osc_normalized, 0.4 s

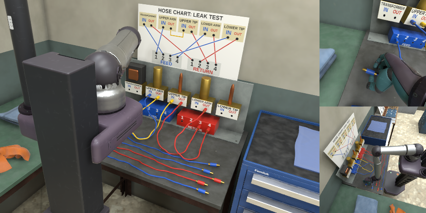R 468 311 7, 9 43 -90, 98 -21 0, 14, tips 17 26 106, 17 68 107, 6 44 74, -10 40 66, -22 39 59. Base. Camera -553 -469 802, 80 36 -47, 44 -90 5

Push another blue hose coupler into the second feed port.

[0.001, 0.000, -0.020, 0.000, 0.000, 0.000, 0.70, 0.000, 0.000, 0.000, 0.000, 0.000, 0.000, 0.000, 0.000, 0.000, 0.000, 0.000, 0.000, 0.000, 0.000, 0.000, 0.000, 0.000, 0.000]
